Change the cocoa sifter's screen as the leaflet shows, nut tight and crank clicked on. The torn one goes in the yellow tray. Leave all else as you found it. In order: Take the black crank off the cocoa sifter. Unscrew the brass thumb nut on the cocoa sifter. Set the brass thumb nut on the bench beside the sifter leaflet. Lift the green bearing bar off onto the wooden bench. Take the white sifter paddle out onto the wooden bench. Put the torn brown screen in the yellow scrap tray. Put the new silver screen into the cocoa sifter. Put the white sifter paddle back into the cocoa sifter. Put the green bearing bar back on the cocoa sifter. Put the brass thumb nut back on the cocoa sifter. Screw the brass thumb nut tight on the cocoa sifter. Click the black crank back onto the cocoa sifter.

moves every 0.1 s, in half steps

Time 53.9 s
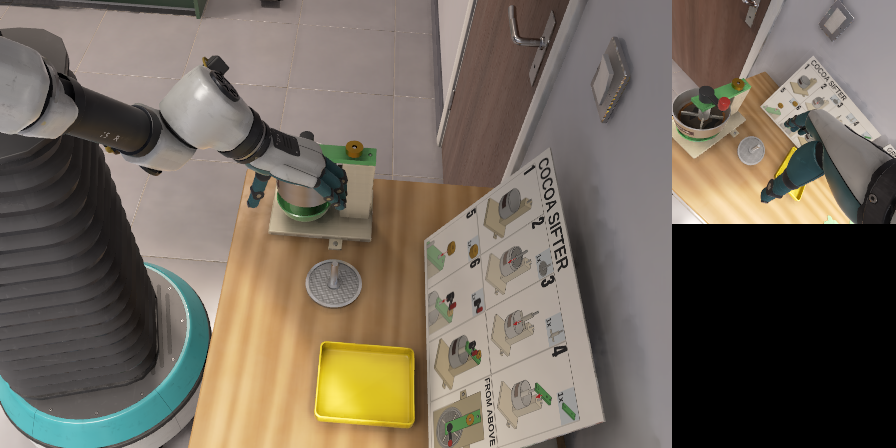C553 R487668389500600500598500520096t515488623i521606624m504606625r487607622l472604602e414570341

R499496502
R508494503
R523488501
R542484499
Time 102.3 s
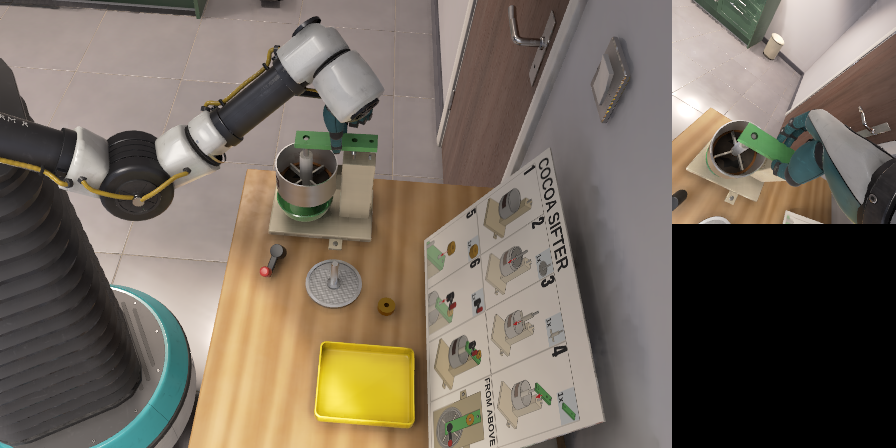C553 R502677429500600501507499600027t515527624i523568625m507569625r490540560l479540554e432659389

R488450479500502500500r500501497l500501498
R479486456500504500500
R470520435500508500500
R462546420498510500500r499501498l500501498
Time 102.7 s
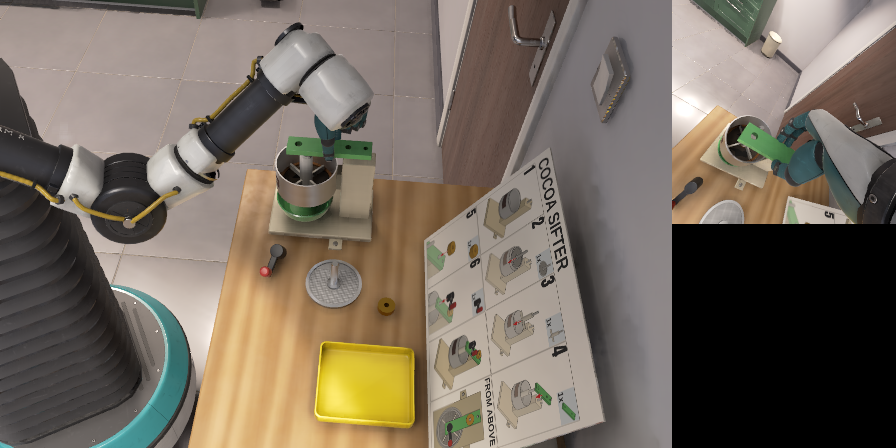C553 R499677419501600500511499599027t515527624i523568625m507569625r490541557l479540552e430662381

R460560416500510500500
R462566418500510500500
R462570420500512500500r500502499l500501500
R463572424500512500500
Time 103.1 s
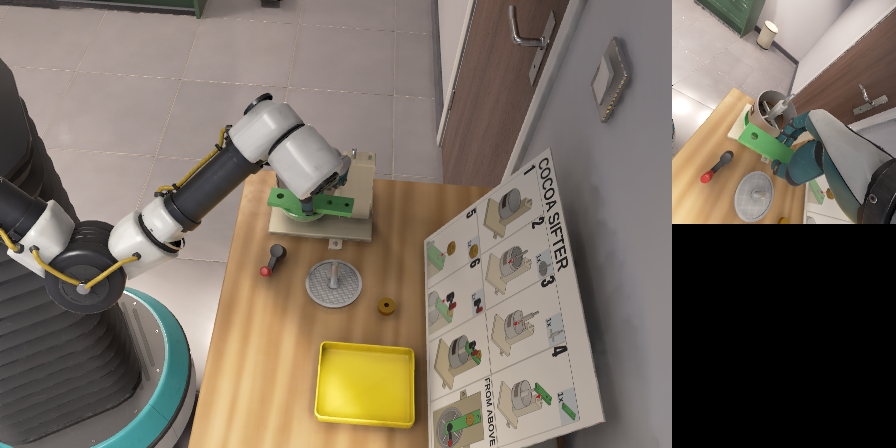C553 R492691403501600500519500598027t515527624i523568625m507569625r490543556l478542551e420670360

R465572424500512500500
R465574424500512502500
R465574424500512500500
R465576426500512500500
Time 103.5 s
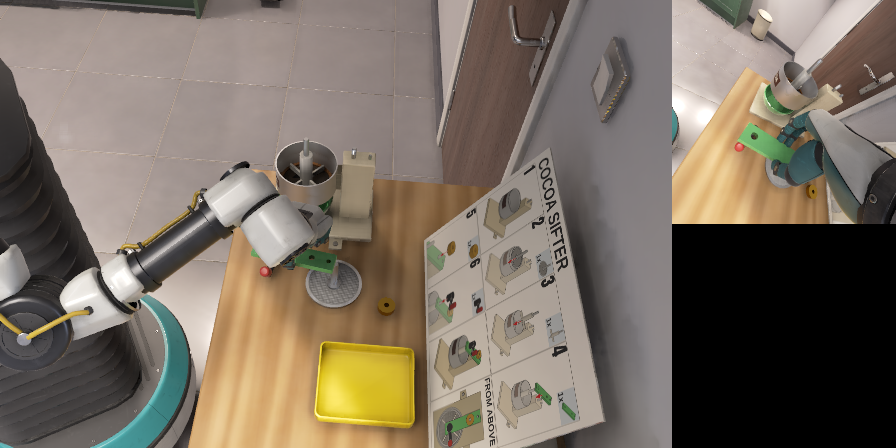C553 R485706387501600500527500596027t515527624i523568625m507569625r490543556l478542551e408670339

R467576427500510500500
R470570437500508500500
R476560450500506500500
R484546466500504500500
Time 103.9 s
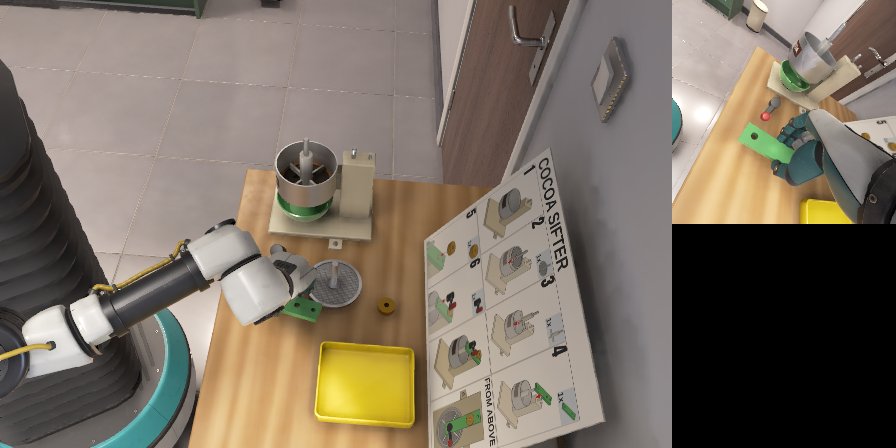C553 R480720375500600501532499595027t515527624i523568625m507568625r490543556l478542551e400667327

R490536483
R495526495500502498500
R498520500
R498512500
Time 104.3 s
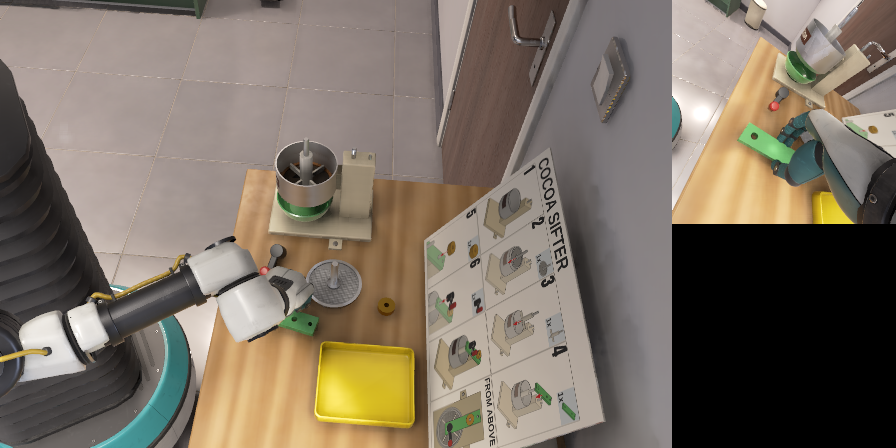C553 R480726373501600501533499594027t515527624i523568625m507569625r490543556l478542551e398668327

hold
R498500502498500500500
hold
hold
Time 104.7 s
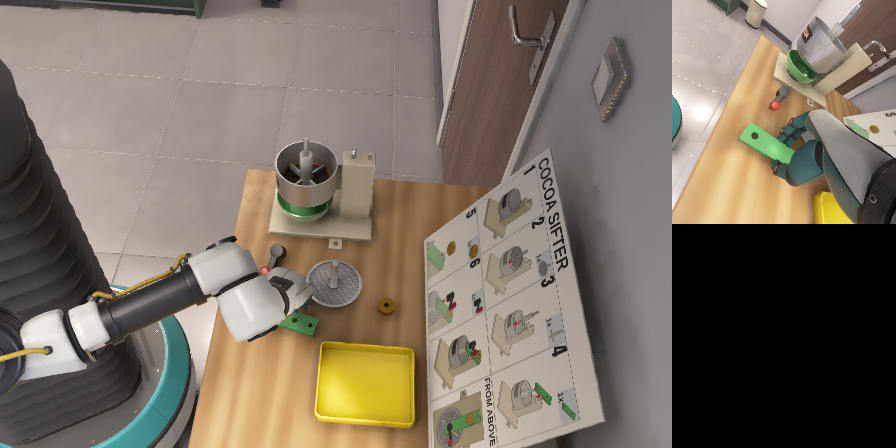C553 R480726373501600500533500594027t515527624i523568625m507569625r490543556l478542551e398669328

R498498500t501515496i499493498m499493498
Rt500505499i500497499m500497499
R498496502t500499500i500501500m500501500
R500492502500500500500t500497500i500503500m500503500
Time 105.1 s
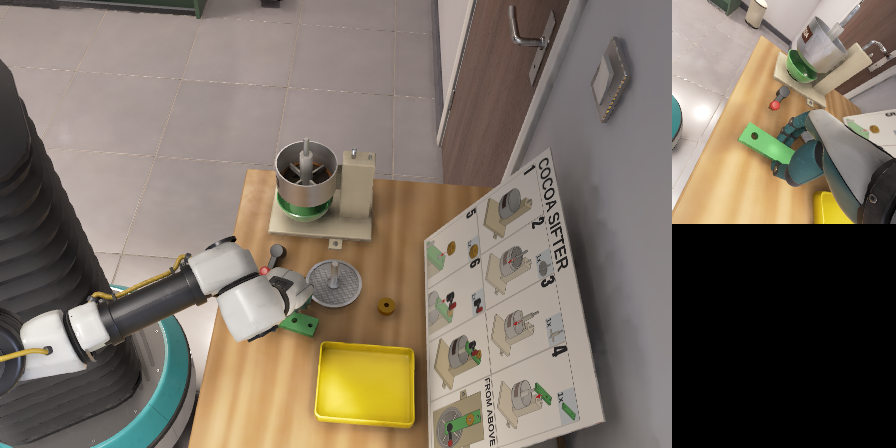C553 R479726373501600500533500594030t515525624i524570625m507570625r490543556l478542551e398669328

R500478502t500497500i500503500m500503500
R501458506500502500500
R503436522500506500500t500498500r500499502l500499501
R505420542500510500500t500498500i500501500r500498504l501498503
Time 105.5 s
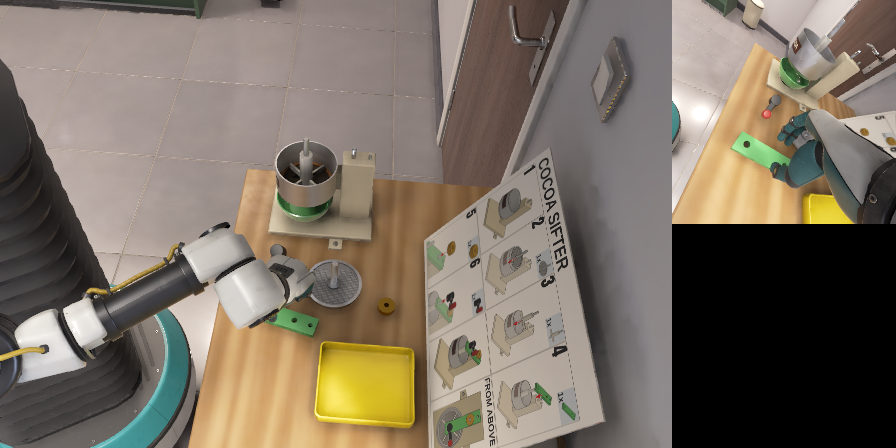C553 R480717376501600500535500594035t515522624i524572625m507572625r490543557l478542552e398666325

R509410561500516500500m500501500r500497505l501498506
R513408575500520500500t500498500r500499506l500499503
R514408585500522500500l500500502
R516410587500524500500r500501503l500500502
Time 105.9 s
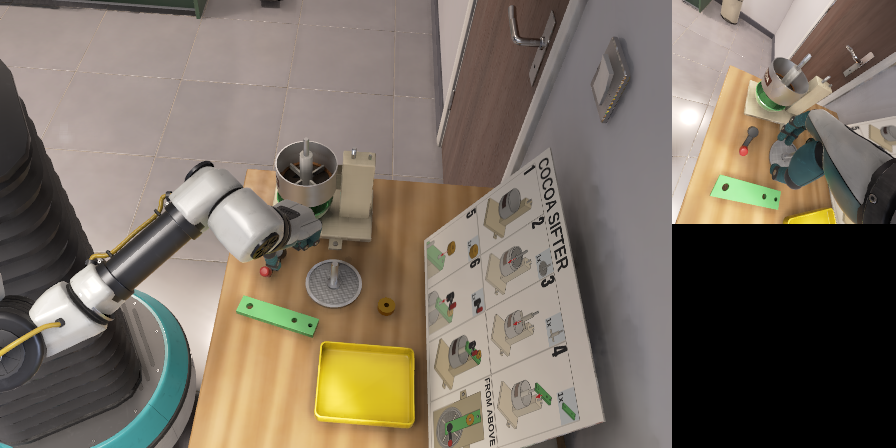C553 R482699390501600500548500588038t515521624i524573625m507573625r490541563l478540556e402669332

R514414589500526500500r500500502
R514418589500526500500r500500502
R515418593500526500500l501500501
R517420595500524500500r500499501
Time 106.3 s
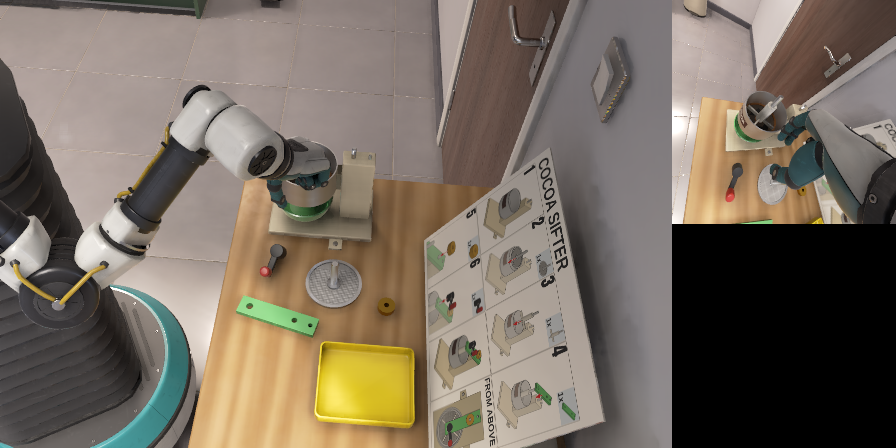C553 R486683408501600500563499578038t515520624i524573625m507573625r490541565l478540558e410678358

R517426597500524500500r500499501l500500501
R517436597498522500500
R512460589498516500500l500499501
R509492573498512500500
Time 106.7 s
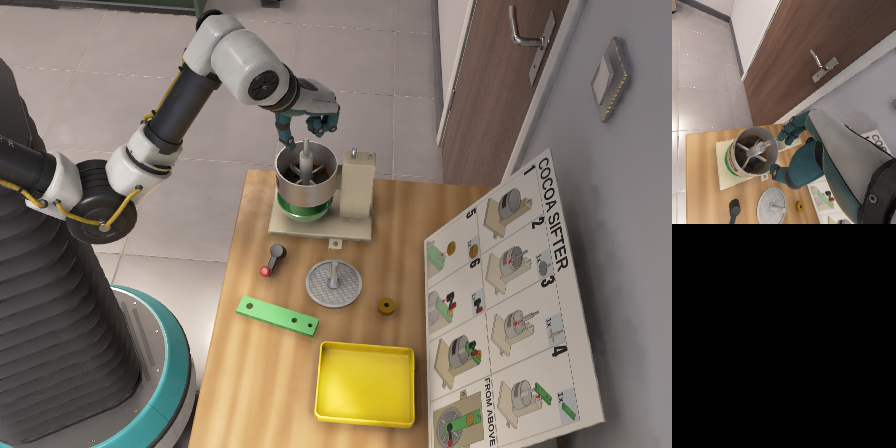C553 R489673426500600500573500568038t515520624i524573625m507573625r490540566l478539559e415676391

R505536546500508498500
R502566520500506498500
R498574502
R498564500
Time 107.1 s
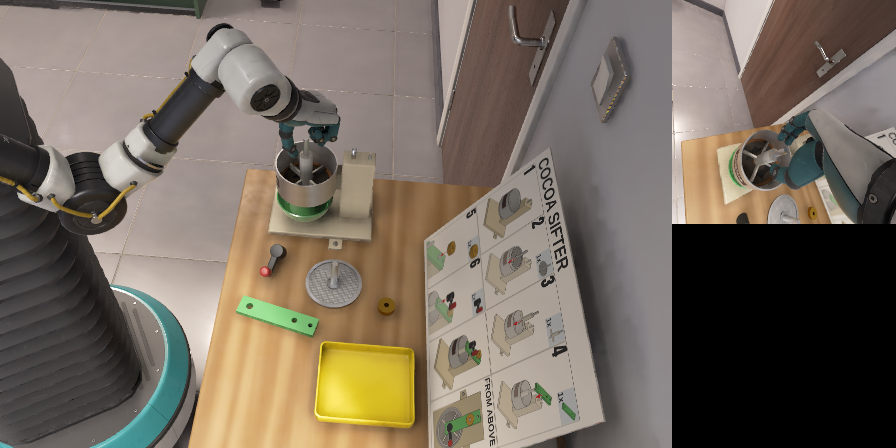C553 R490686430500600500575500566038t515520624i524573625m507573625r490540566l478539559e409679397

R498546502
R496532502
R496516502
hold
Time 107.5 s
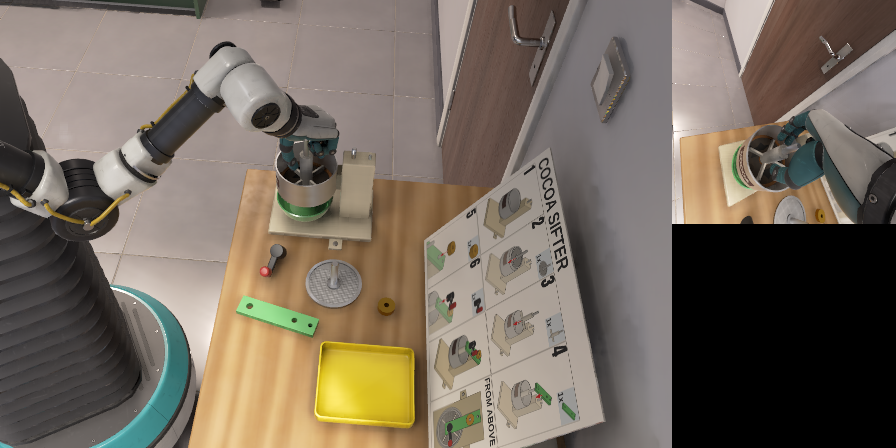C553 R490692431501600500575500566038t515520624i524573625m507573625r490540566l478539559e405681395

hold
hold
Rt500511500i500489500m500489500
hold
Rt500511500i500490500m500489500
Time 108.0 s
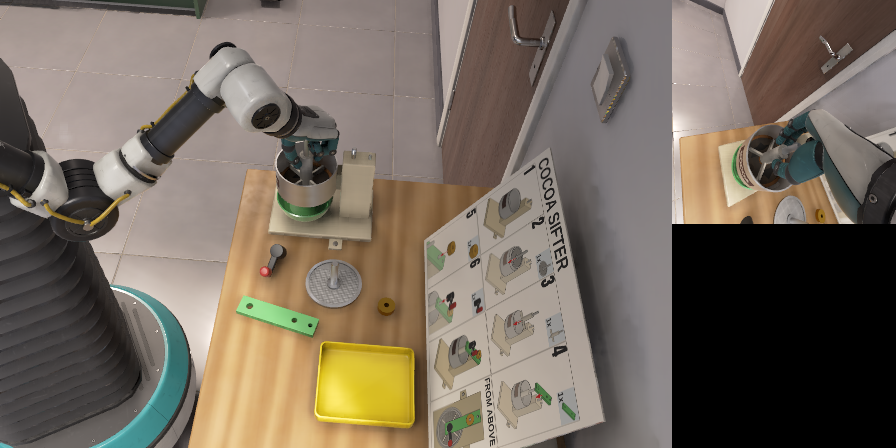C553 R490692431501600500575500566019t515529624i524563625m507564625r490540566l478539559e405681395

Rt500501500i500499500m500499500
Rt501506498i499497499m499497498r500501498l501500498
Rt501513496i499495498m499495497r500500497
R498486500t501514495i499493497m499493497r500500497l501501497
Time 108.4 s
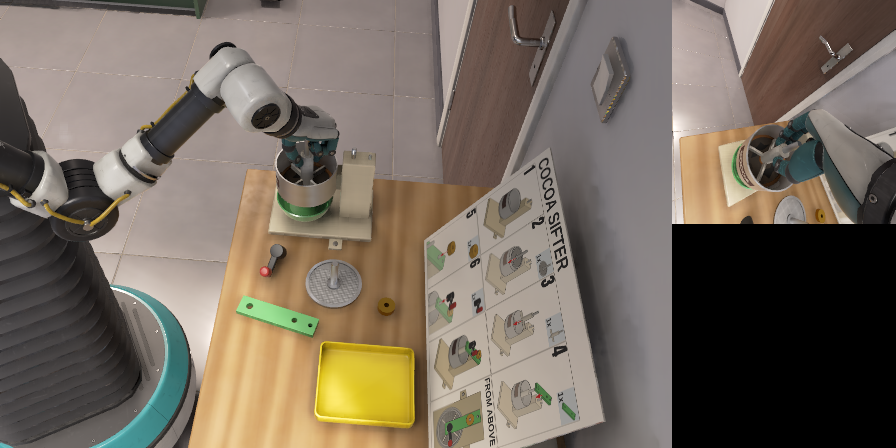C553 R490692431500600500575500566015t515532623i523562625m506562624r490540564l479539558e405681395

R498470500t501514496i499493498m500493498r500500497
R498444502i499493498r500500497l501500498
R498422502r500500497l500500498
R500406498500502500500i499492498m500493497r500500497l500500498
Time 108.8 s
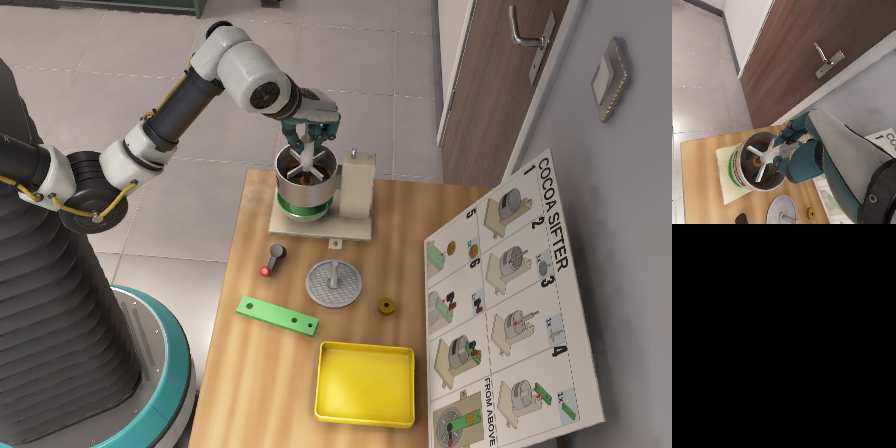C553 R490681431501600500575499566014t515532623i523561625m506562625r490540560l479540555e409678397

R507400491l500500498
R527410477500504500500i499493498r500501497l500501498
R553430456500506500500
R573460437498510500500
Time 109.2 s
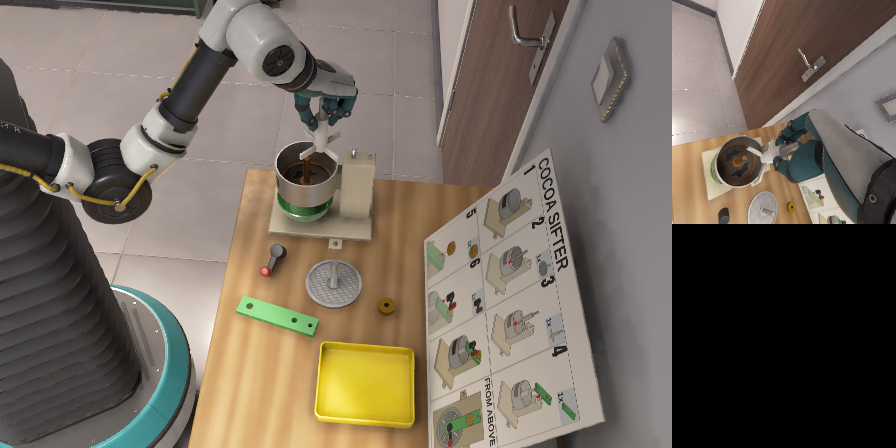C553 R497665424501600500578500563014t515532623i524561625m506562625r490541558l479541552e420670395

R582484426500510500500r499501499l500501499
R584508428500512500500
R579528432500512498500
R571550439500512498500r500501499l500501499
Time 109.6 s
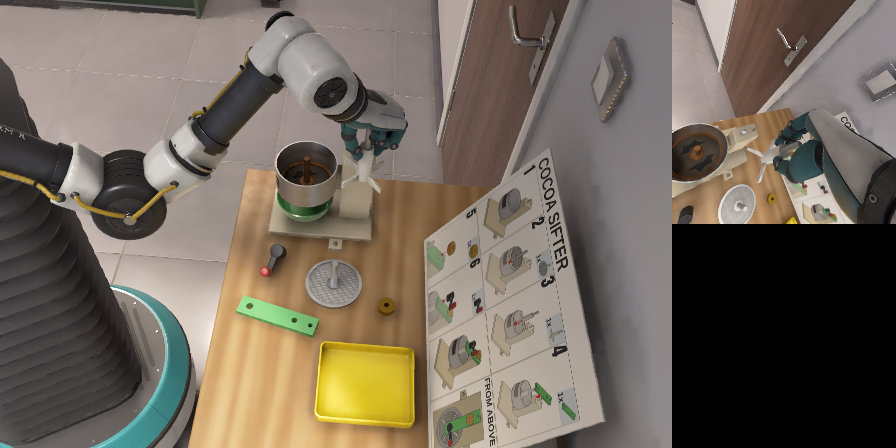C553 R515668410500600499582500557014t515532623i524561625m506562625r490542557l478542552e430663384

R562570446500512498500
R551588456500514498500
R536602468500512498500
R523610477500512496500
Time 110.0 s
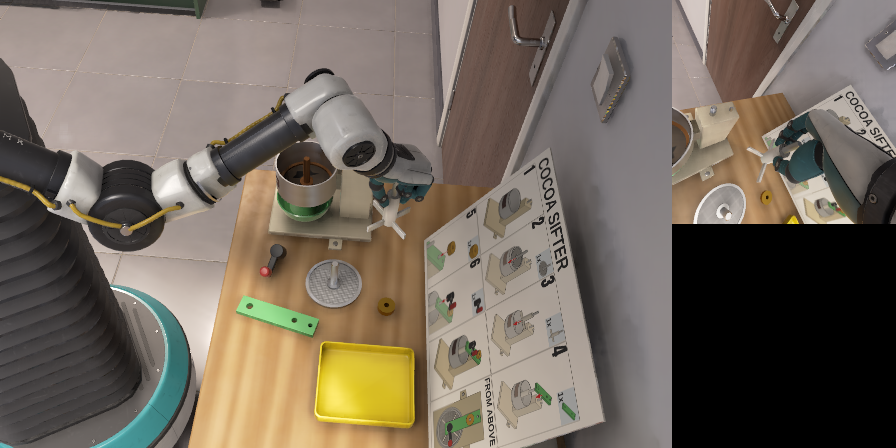C553 R525687402499600500587501549014t515532623i524561625m506562625r490542556l478542551e430662379

R513612488500510496500
R505604495500508498500
R500586500498506498500
R498568502498504498500
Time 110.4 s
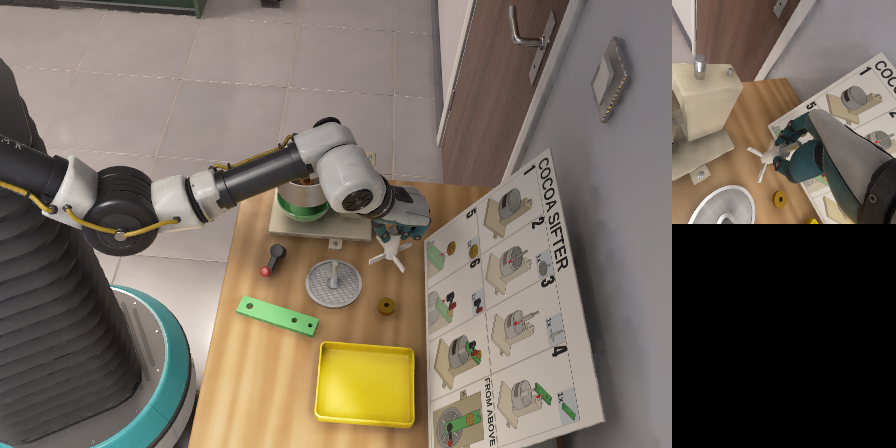C553 R527706400500600499590500544014t515532623i524561625m506562625r490542556l478542551e427666379

R496550504
R496534502500502498500
R496522500
R496514500
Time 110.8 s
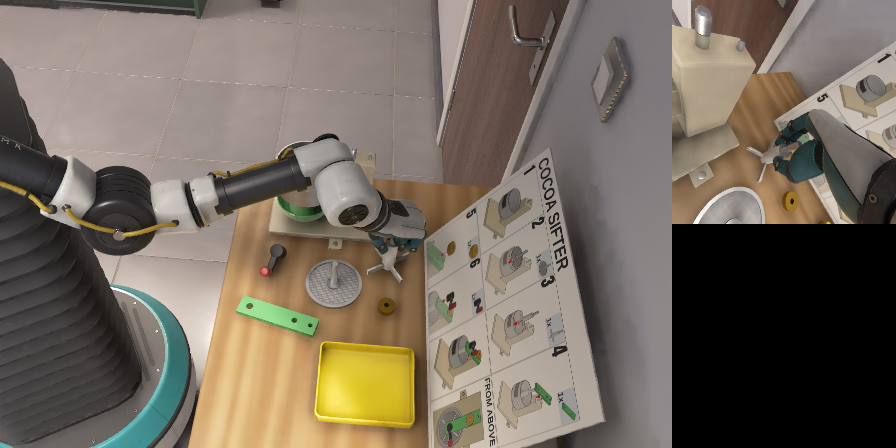C553 R527713400501600499590500543014t515532623i524561625m506562625r490542556l478542551e426667380

hold
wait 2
Rt500507498i499496499m500497499
R498494500t500499500i500499500m500499500
R498492500t500498500i500502500m500502500
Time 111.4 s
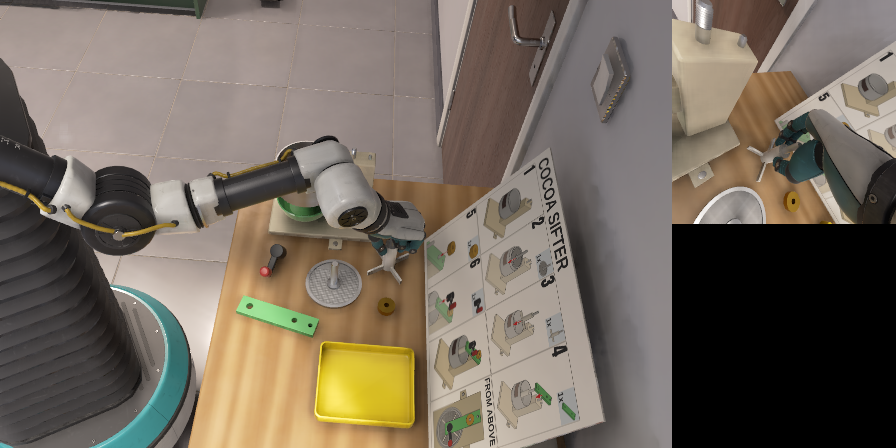C553 R527714400501600499590499543016t515531624i524561625m507562625r490542556l478542551e426667380

R498488500t500496500i500504500m500504500
R496474500i500505500m500504500
R496454500i500503500m500503500
R496428500i500503500m500502500r500498503l500500502
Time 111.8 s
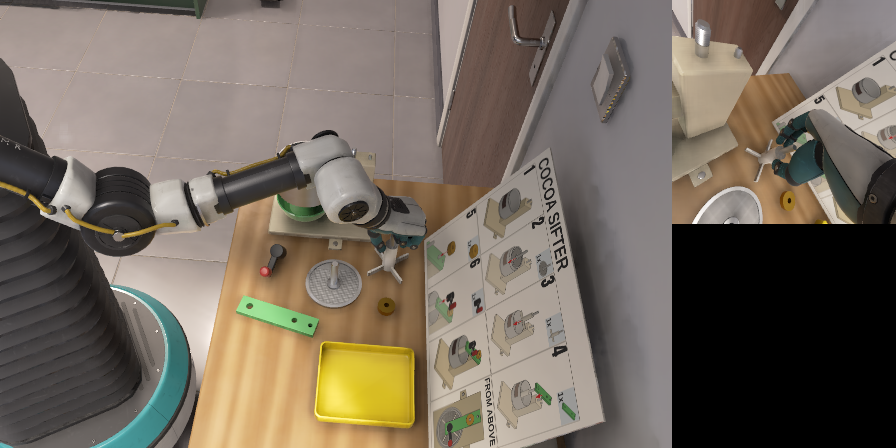C553 R527710400501600499590499543024t515527624i524566625m507566625r490542556l478542551e426667380

R496406502t500499500m500502500r500498506l501498505
R487390510500496500500t500498500r500498506l501497506
R474388521500492502500i500501500r500500503l500499503
R451404542500486502500r500500502l500500502
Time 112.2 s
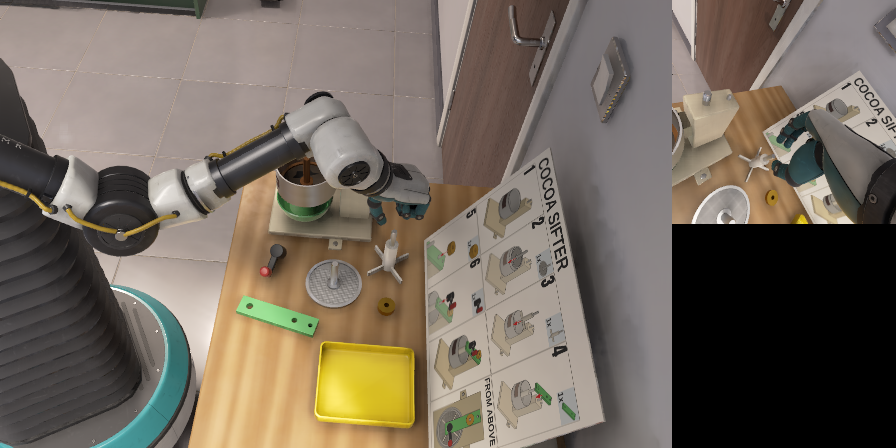C553 R525690402501600499589499546027t515526624i524568625m507568625r490540562l478540556e428665379

R429428561500484502500r500500502l500500502
R412454575500482502500
R406470577500482500500r500500502
R403492580500482502500r500500502l501500501
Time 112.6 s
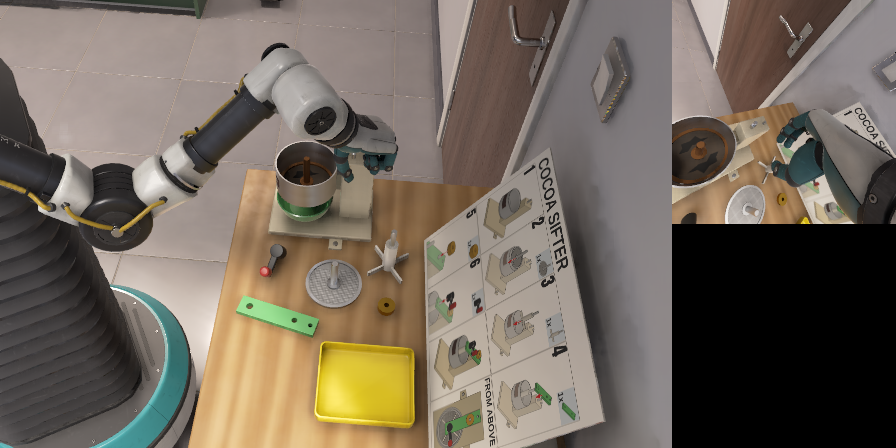C553 R509680415501600499583499555028t515526624i524568625m507568625r490540564l478540558e422670384

R405508580500482502500
R414528573500484502500l500499501
R429548561500488502500l500499501
R454558538500492502500
